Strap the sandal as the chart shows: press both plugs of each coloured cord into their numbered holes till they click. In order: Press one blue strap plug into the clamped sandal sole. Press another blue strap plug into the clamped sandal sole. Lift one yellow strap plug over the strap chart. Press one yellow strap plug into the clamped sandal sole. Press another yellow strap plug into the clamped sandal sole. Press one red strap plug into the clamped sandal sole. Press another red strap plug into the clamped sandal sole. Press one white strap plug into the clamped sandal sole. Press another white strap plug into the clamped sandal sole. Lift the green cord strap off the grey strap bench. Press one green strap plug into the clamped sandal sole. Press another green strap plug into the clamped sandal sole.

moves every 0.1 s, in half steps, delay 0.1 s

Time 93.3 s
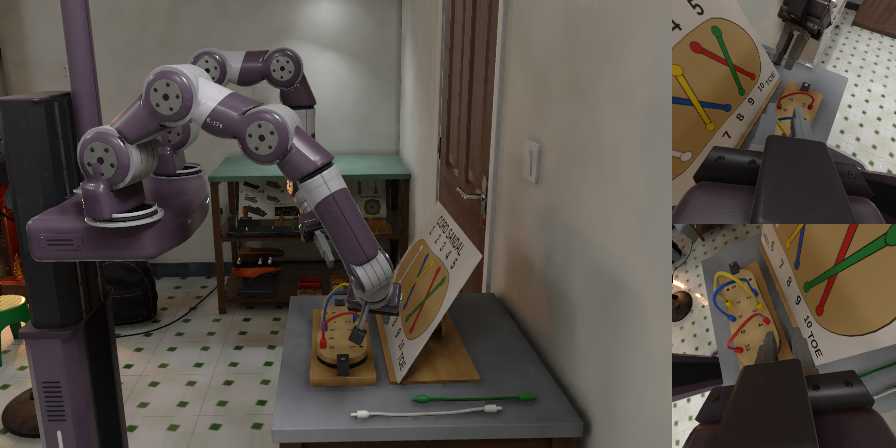C516 R515629528513569571597506477024e468534495 L498612565533559426406511467024e465512606

R509488463515554511500e474494478 L577474568520544501500e514492525
R511490463515554511500 L572478561522544504500
R511490463517554511500 L566482555522542504500
R513490461519554511500 L555486546520540501500
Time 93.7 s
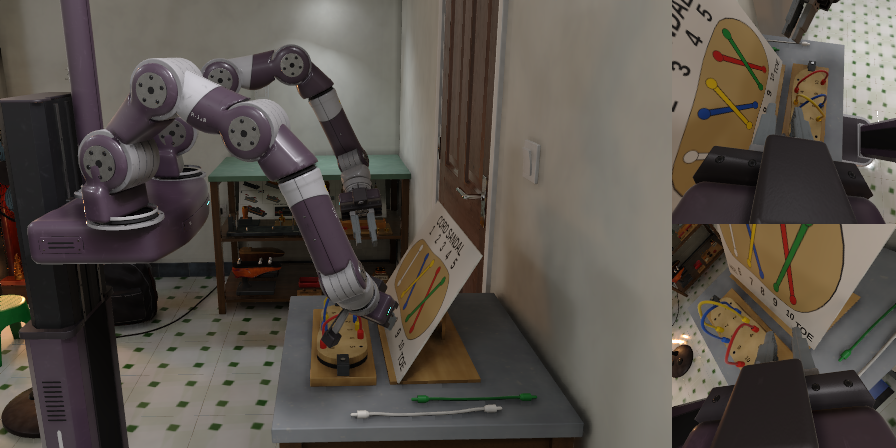C516 R518627520536563569580517442024e463532490 L514607578509569428401512499024e468510613

R515494461521554514500 L542492535518538501500
R517496461521554514500 L528496524514532501500
R521494463521554514500 L515498513510522501500
R519496465523556514500 L506498506506512500500
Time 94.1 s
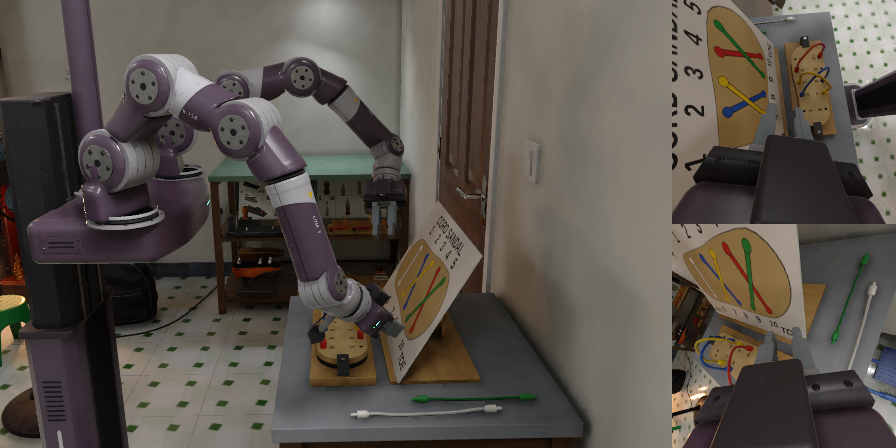C516 R521626512555558560550534420024e460531487 L522606585491577437404509525024e474517614

R521498465525556514500
R522500468527556514500
R526500470529556516500 L498498500500500500500
R528500470531556516500
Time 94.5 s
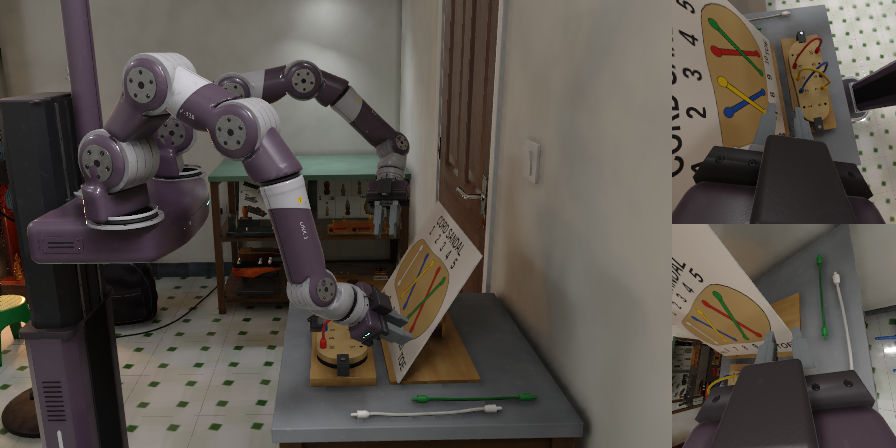C516 R526626505570555545511554416024e459531487 L522606585488578439405508529024e475519613

R530502472531556514500
R530504476533556514500
R530506478535558515500
R531506480535558517500
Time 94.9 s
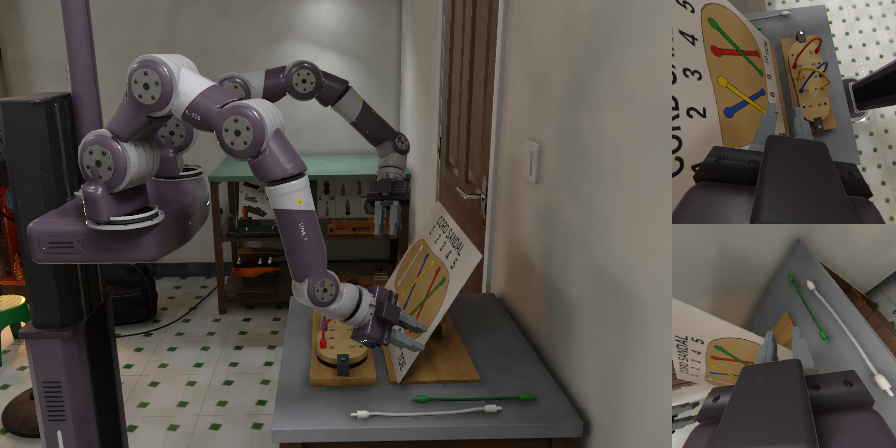C516 R533627500578556528473571435024e461532490 L523606585488578439405508529024e475519613

R533506480537558517500e510508527 Le502502500
R535508484537558515500
R535510486539558515500
R535512488541558515500
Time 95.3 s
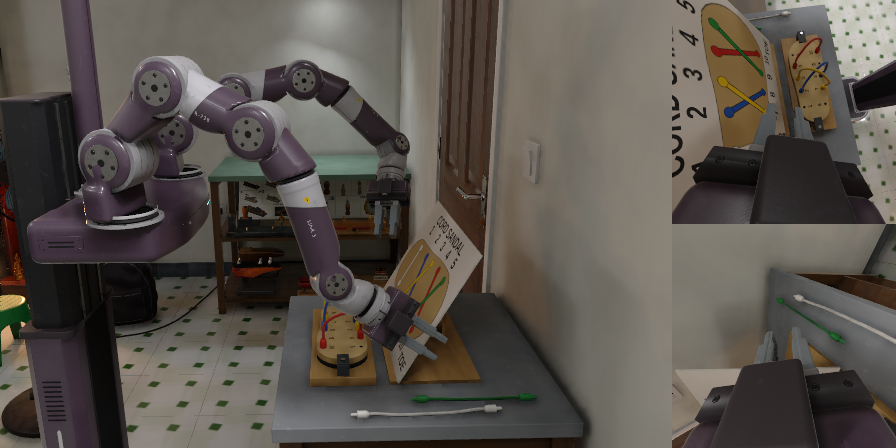C516 R540629496579560510444578473024e463533495 L523606585488578439405508529024e475519613

R535514490543558515500
R534514494543558515500
R534516496545558515500
R534516498545558513500
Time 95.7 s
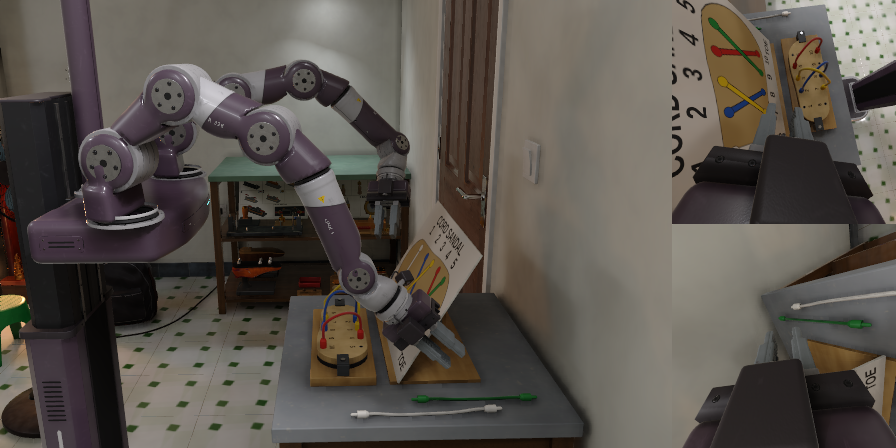C516 R549633494572569497434569530024e469536500 L523606585488578439405508529024e475519613

R532518498545558513500
R530520500545556513500
R526522498543552513500e510544503 Le502502500
R524522500541548511500e506550498 Le502500500
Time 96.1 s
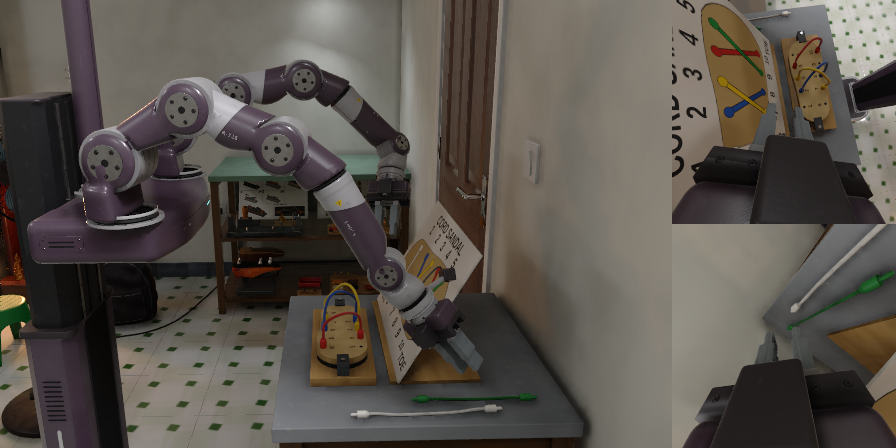C516 R555637493563577493447549569024e472540501 L523606585488578439405508529024e475519613

R520524501545550511500e514548495 Le504502502
R520526503547552511500e523544490 Le506504500
R520534503545548511500
R518538503539542511500
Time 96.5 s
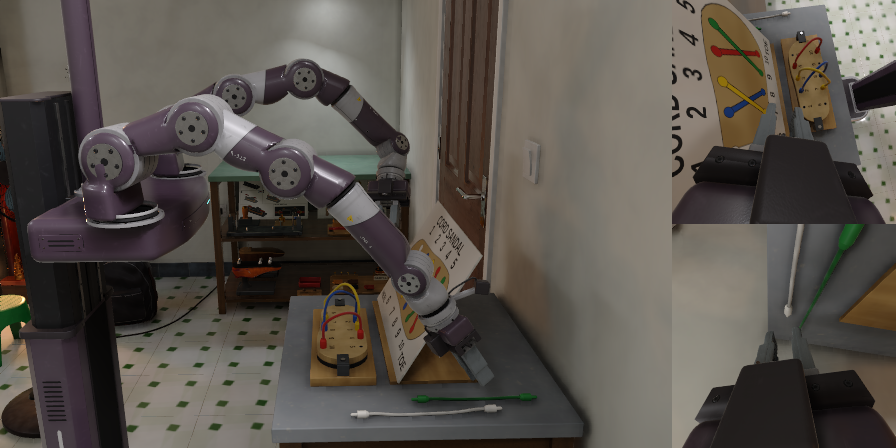C516 R560643494554584498475518595024e475549500 L523606585488578439405508529024e475518613

R512536501527528508500
R504528500514514503500
R500514500504506498500
hold
